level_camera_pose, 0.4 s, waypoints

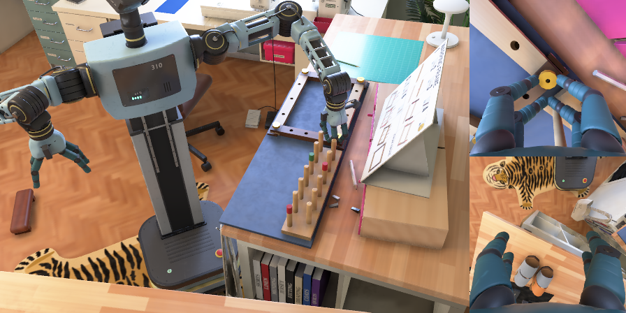R -532 832 866, 0 100 0, 94 0 34, 112, tips 19 -66 131, 19 66 131, -19 66 131, -19 -66 131. L 243 1078 1206, 0 100 0, 37 0 -93, 21, tips 19 19 131, 19 -19 131, -19 -5 127, -19 7 127. Base. Camera 2049, -6 69 73, 100 9 0
R367708466500600500594500534112t500500500i500500500m500500500r500500500 L561769551500600500537500407021t500500500i500500500m500500500r500500500 B500500500

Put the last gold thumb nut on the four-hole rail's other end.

R367708467 L562770556500600500430500429007t500489496i500521491m500507497r500494497
